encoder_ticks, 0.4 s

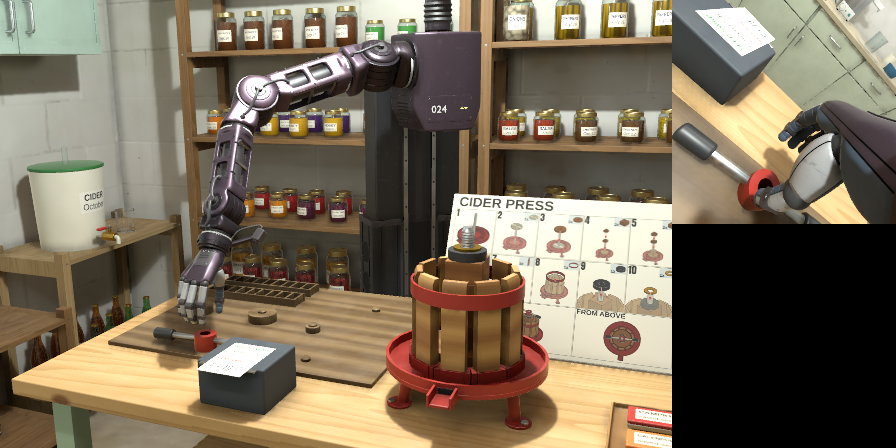R joints 51 77 -105 62 45 -9 78, 374 -606 83, 0 0 -100, 78 -62 0, 54, tips 13 6 105, 18 72 106, 4 73 105, -11 73 102, -23 75 91. Torso joints 809. Base. Camera 1655 -744 526, -94 28 -22, 29 96 -2
2633,2926,851,2757,2563,1940,2940,54,13,6,105,18,72,106,4,73,105,-11,73,102,-23,75,91,809,0,0,2048

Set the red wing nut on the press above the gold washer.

2516,2905,936,2705,2484,1982,3019,54,13,6,104,18,71,106,3,73,105,-11,73,102,-23,75,91,809,0,0,2048
